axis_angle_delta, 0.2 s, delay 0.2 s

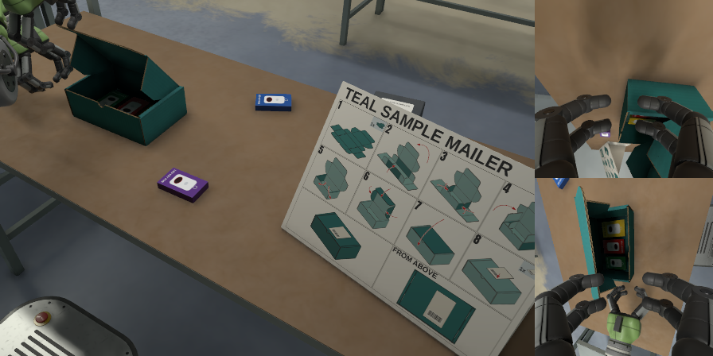R 396 33 1032, 31 0 -95, -95 0 -31, 47, tips 18 -32 131, 18 31 131, -18 32 130, -18 -32 131. L 426 140 868, 3 -49 -87, 99 10 -2, 32, tips 18 24 130, 18 -24 130, -18 -24 131, -18 24 130. Base. Camera -188 -825 1494, 64 39 -67, 52 -85 0

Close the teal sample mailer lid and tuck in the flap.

right position: 0.1 0.0 0.0; rotation: -0.01 1.00 -0.06 0.1; gripper: 4.7; thumb: 0.0 0.0 0.0; index: 0.0 0.0 0.0; middle: 0.0 0.0 0.1; ring: 0.0 0.0 0.0
left position: 0.1 -0.6 -0.6; rotation: -0.54 -0.20 -0.82 7.2; gripper: 3.2; thumb: 0.0 0.0 0.0; index: 0.0 0.0 0.0; middle: 0.0 0.0 0.0; ring: 0.0 0.0 0.0
base: 0.0 0.0 0.0
